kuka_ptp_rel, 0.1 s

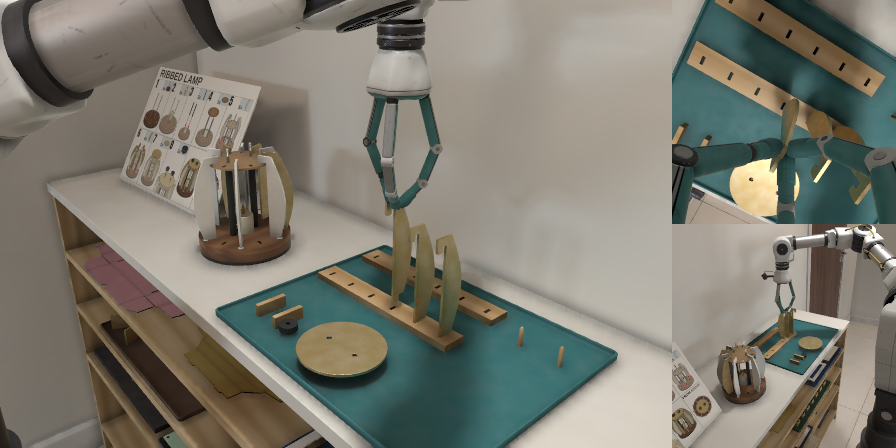R joints 120 44 -116 86 -71 85 -56, 571 -206 190, 1 0 -100, 6 -100 0, 1, tips 0 -7 199, 5 5 199, -4 5 199. Torso joints 340. Base. Camera 59 -778 478, 54 75 -39, 81 -58 -1

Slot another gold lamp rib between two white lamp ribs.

PTP_REL {A1 0.68, A2 -1.00, A3 0.04, A4 0.21, A5 0.75, A6 0.22, A7 4.17}
GRIP(2.7)
SET_middle({middle_x -1.3, middle_y -1.5, middle_z 0.3})
